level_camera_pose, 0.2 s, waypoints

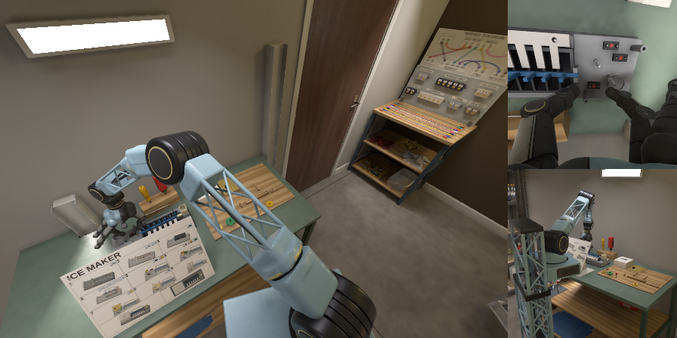R -580 833 467, -8 99 -7, -82 -10 -56, 46, tips 0 -35 176, 30 125 156, 0 34 178, -30 127 155. Base. Camera 928, 0 69 73, 100 0 0
R355708367492599493418490444046t500500500i500500500m500500500r500500500 B500500500

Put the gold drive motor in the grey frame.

R357702367493600494417491445048t500499500r500501499
